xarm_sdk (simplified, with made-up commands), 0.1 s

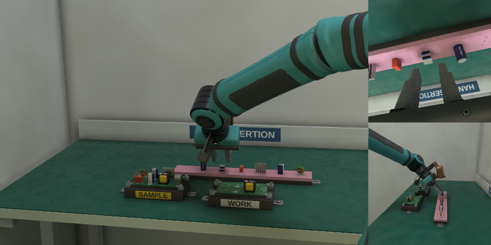R 399 436 63, 64 16 -75, -24 97 0, 27. Camera -851 -83 491, 87 44 -24, 44 -90 -2
arm.set_servo_cartesian([399.2, 435.9, 63.1, -179.9, 41.2, -166.0])
arm.set_gripper_position(208)

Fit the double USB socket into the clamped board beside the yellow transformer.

arm.set_servo_cartesian([402.7, 436.3, 57.9, -179.9, 41.2, -166.0])
